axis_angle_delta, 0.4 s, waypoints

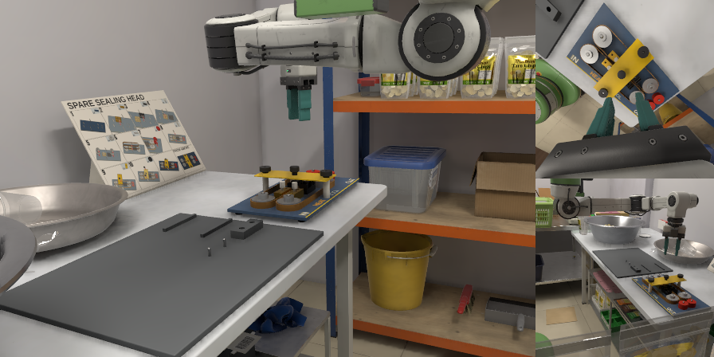R 723 -355 214, 0 0 -100, 83 -56 0, 38. Base. Camera 206 779 348, 46 -86 -23, -88 -47 -4

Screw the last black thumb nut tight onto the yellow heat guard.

done
